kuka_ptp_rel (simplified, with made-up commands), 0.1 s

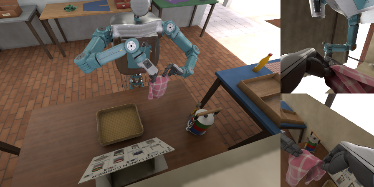R joints 94 29 -66 110 67 -80 59, 488 -14 1148, -2 22 -98, 91 40 7, 0, tips 16 34 124, 21 48 125, 3 45 125. L joints 32 50 -42 111 -1 39 39, 440 80 1111, 46 -87 -15, 28 31 -91, 0, tips 15 -37 126, 21 -50 126, 6 -51 126. Torso joints 325. Base. Camera 958 -229 1664, -59 17 -79, 27 96 1

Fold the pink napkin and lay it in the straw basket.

R: PTP_REL {A1 -0.10, A2 0.03, A3 -0.37, A4 -0.06, A5 -0.29, A6 -0.25, A7 -0.11}
L: PTP_REL {A1 2.67, A2 1.32, A3 -2.01, A4 0.20, A5 -0.87, A6 -1.62, A7 3.20}
